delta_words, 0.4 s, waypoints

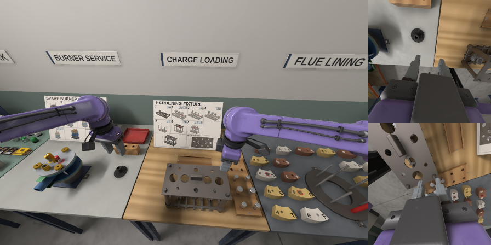R 154 419 265, -1 100 0, 28 0 96, 31. L -284 416 325, 0 100 0, 98 0 -19, 47. Base. Camera 1482, 0 63 78, 100 0 0

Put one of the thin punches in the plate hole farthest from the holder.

R right 88 down 64 away 23 cw 14 L left 1 B500500500
